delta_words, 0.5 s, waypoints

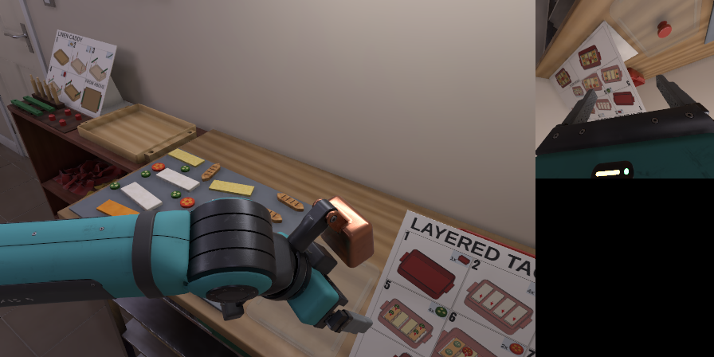R 110 412 317, 62 71 34, -48 0 88, 104. Camera 620, 2 57 82, 100 -3 0

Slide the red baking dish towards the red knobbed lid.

R right 1 down 15 away 99 tipnear 1 cw 12 tipleft 4
